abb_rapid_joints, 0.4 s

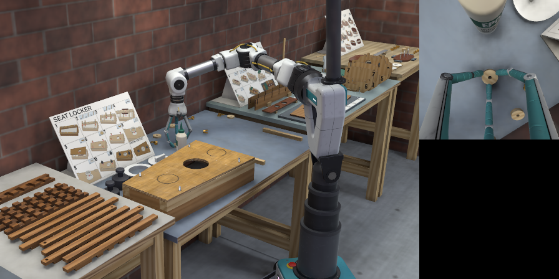R joints 112 72 -122 83 -83 75 -140, 529 -478 12, 0 0 -100, 86 -51 0, 34, tips 0 -22 199, 22 12 199, -19 11 199. Torso joints 283. Base. Camera 765 1832 971, -15 -91 -37, -99 16 1
MoveAbsJ [112.3,71.8,-122.3,83.2,-83.2,74.7,-140.0], vmax, fine, tool0;
g_MoveTo 33.6;
Set_thumb [0.0,-22.4,199.1];
Set_index [21.6,12.3,199.1];
Set_middle [-19.5,11.0,199.3];
Set_torso [283.1];
Set_base [0.0,0.0,0.0];

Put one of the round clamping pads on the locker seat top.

MoveAbsJ [117.1,72.7,-119.5,84.0,-83.3,82.2,-139.8], vmax, fine, tool0;
g_MoveTo 18.8;
Set_thumb [0.0,-17.0,197.9];
Set_index [14.3,7.7,196.9];
Set_middle [-12.3,6.8,197.1];
